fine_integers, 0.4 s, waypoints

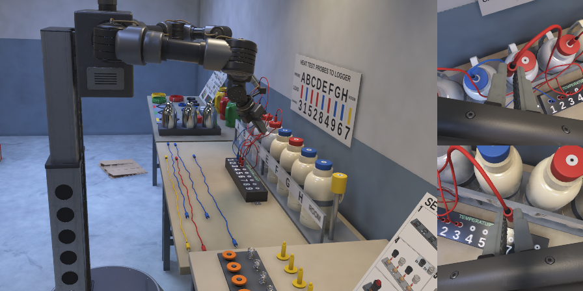R 623 -64 1014, 59 18 -79, 44 -89 13, 10. L 702 311 1124, 59 -28 -76, -52 -85 -10, 10. Base. Camera 118 -1598 1460, 20 93 -31, 98 -20 5
62336,-6434,101414,-28469,-7327,-10177,1037,70226,31052,112409,27322,-8268,10532,1038,0,0,0

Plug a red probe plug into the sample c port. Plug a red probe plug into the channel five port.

61403,-111,97034,-27034,-4625,-12133,0,72089,25512,110138,26276,-6345,11912,0,0,1,2
